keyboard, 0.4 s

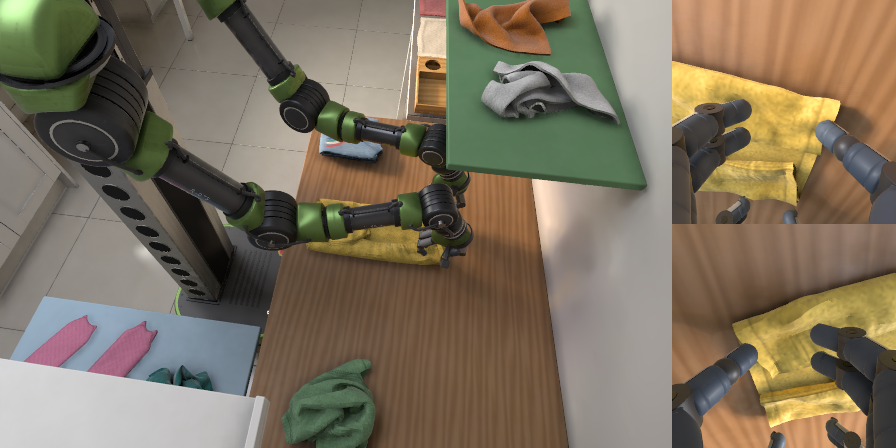R 259 915 468, -9 99 14, -96 -12 23, 39, tips 0 -28 146, 12 28 147, -12 27 147. L 275 916 592, -12 99 -11, 99 12 -6, 47, tips 0 32 146, 12 -32 147, -12 -32 147. Base. Camera 1766, 0 86 51, 100 0 0

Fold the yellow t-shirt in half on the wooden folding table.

R> d14 f14 w2 x1 L> d13 f16 s2 x15 thumb 0 -5 -1 index 0 4 0 middle 0 5 0
